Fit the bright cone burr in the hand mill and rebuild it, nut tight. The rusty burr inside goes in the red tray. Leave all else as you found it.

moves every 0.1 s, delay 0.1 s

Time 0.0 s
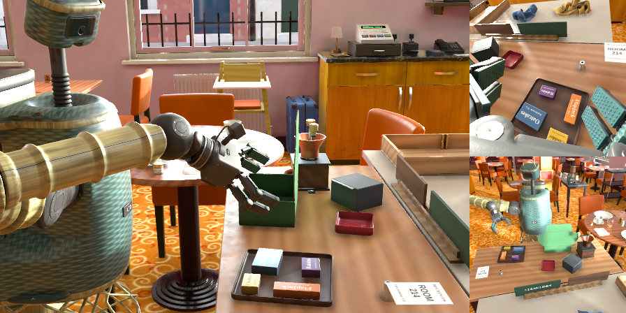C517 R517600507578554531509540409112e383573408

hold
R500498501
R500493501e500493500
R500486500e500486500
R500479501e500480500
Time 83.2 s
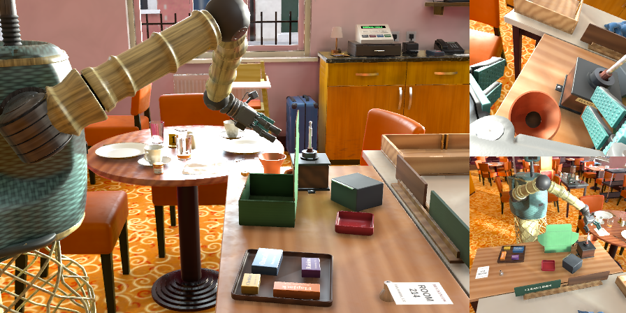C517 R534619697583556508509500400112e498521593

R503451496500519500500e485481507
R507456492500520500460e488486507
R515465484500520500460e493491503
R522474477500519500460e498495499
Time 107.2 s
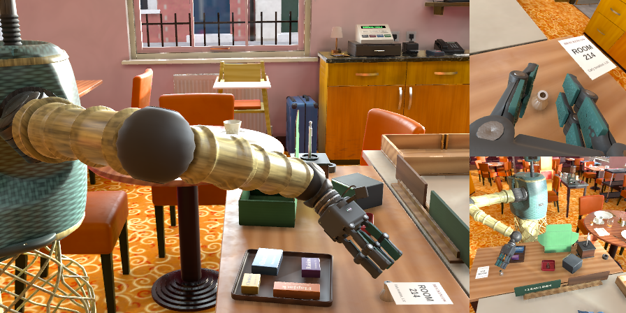C517 R575639498561556444432500426039e472559442

R502508498
R504512496
R505513495
R505512495
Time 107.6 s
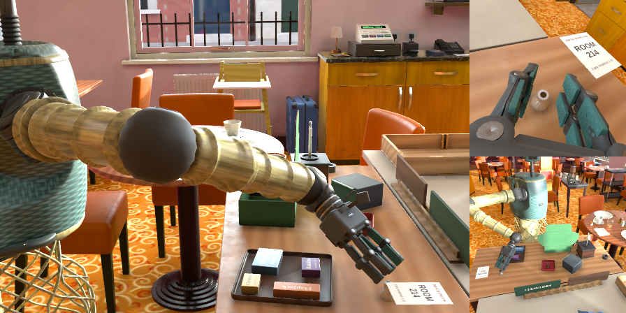C517 R576642497561556444432501426039e473560443

R504509497
hold
R500500500
R500499500500500500467
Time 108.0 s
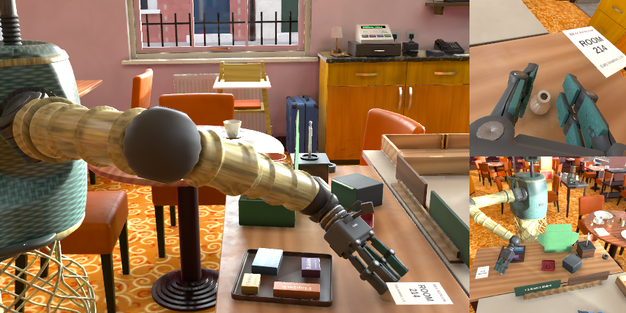C517 R577646495561556444432500426039e474560444

hold
R500499501
hold
hold
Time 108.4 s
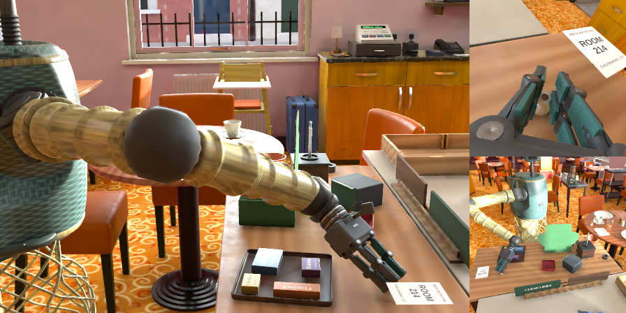C517 R578646495561556444432500426017e474560444

hold
hold
hold
R499493501
R499485504
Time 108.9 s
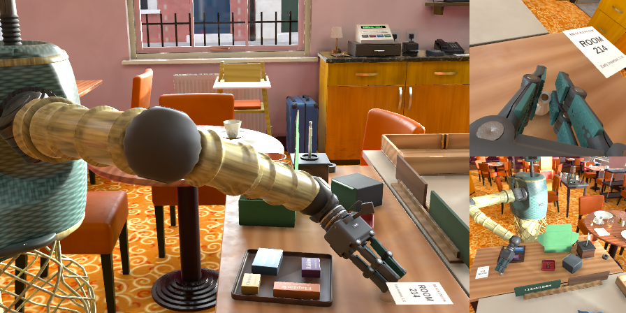C517 R578646495561556444432500426017e474560444

R501475513e501495502
R502467523500499500500e506489508
R502463533e511484513
R502461539
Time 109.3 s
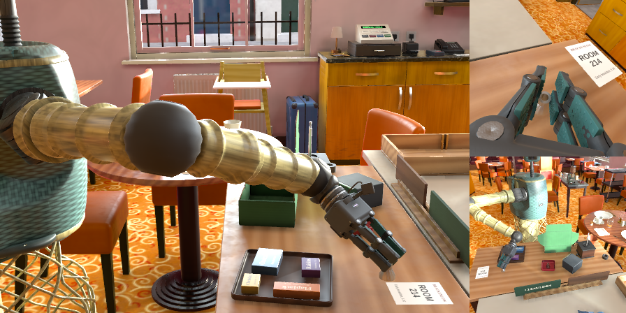C517 R579635502562556445433501426017e475557445

R502463540499499500500
R503462541
R502464541e517477526
R501467543e517479527
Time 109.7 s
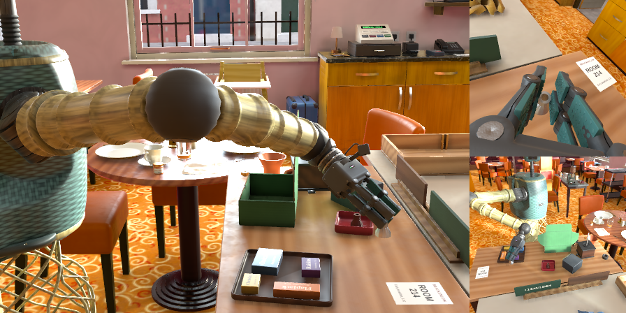C517 R580619519562556445434500425017e482547454

R500469545500499500500
R499470547
R498472547e517478534
R497474548e517481536
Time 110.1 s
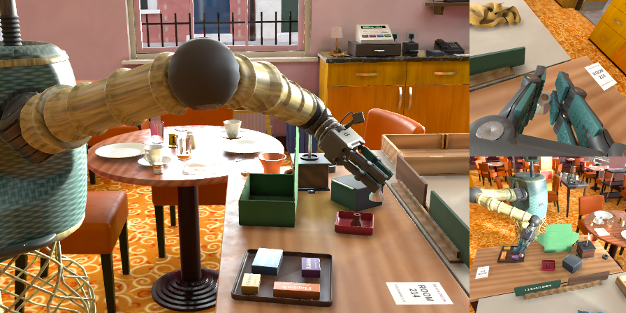C517 R580606538563556446435500424017e489537467

R496477549e516481537
R496478550e515481539
R495480551e514483540
R494483552e513484542
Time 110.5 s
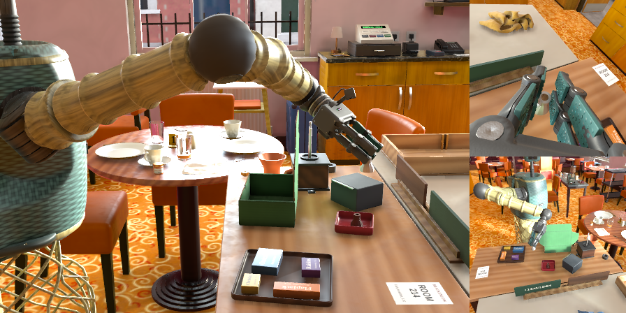C517 R579597559563556446435500424017e497529483

R493485551e512486543
R493486551e511488543
R492487552e510489543
R491488553500499499500e505481548
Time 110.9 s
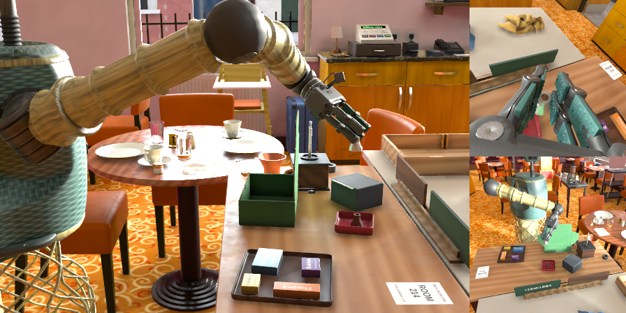C517 R577591582563556446434500424017e502523502

R491489552e500475552
R490489552e500481550
R489491553e498482551
R490493552501499500500e494480553
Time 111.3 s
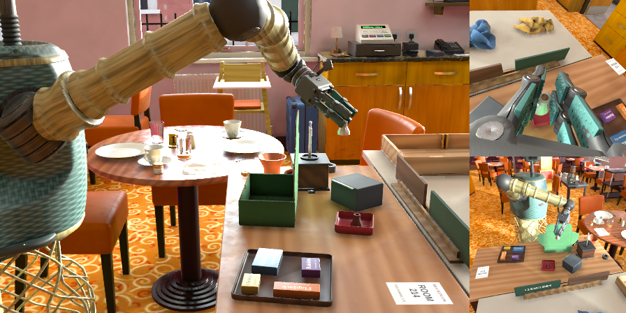C517 R573587604563555446435500424017e504515524

R489493553e494487551
R488493553500499500500e497496547
R488496552500499500500
R488497552500499500500e489490553
